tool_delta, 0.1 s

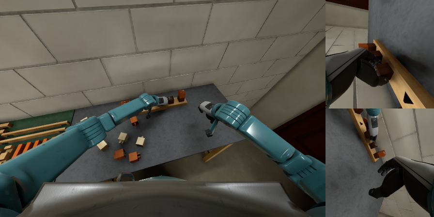R 227 464 307, 35 92 15, -41 1 91, 59, tips 15 10 124, 21 84 125, 4 84 125. L -17 584 504, -18 76 62, -97 -3 -25, 35, tips 15 -21 124, 21 -71 125, 4 -71 125. Base. Camera 641, 0 79 61, 100 0 0

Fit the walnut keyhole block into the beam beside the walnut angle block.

R500500500500500500499t500500500i500499500m500500500 L500501500500500500502t500502500i500498500m500498500 B500500500
